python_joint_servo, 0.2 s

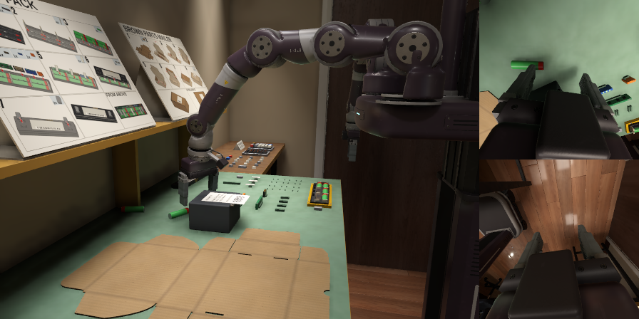R joints 83 55 39 55 0 30 -84, 115 -643 54, 0 -1 -100, 2 -100 1, 72. L joints -12 85 -6 63 10 32 -34, 586 59 47, 9 -11 -99, -60 -80 4, 90. Torso joints 805. Base. Camera 226 1053 384, 23 -95 -21, -97 -23 1
right.servo_j([1.454, 0.954, 0.687, 0.967, 0.006, 0.522, -1.474])
right.gripper.move(0.072)
left.servo_j([-0.201, 1.478, -0.107, 1.107, 0.181, 0.555, -0.590])
left.gripper.move(0.090)
torso.move(0.805)
base.move(0.000, 0.000, 0.000)

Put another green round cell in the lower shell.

right.servo_j([1.454, 0.955, 0.687, 0.966, 0.005, 0.523, -1.474])
left.servo_j([-0.135, 1.491, -0.106, 1.079, 0.160, 0.506, -0.499])
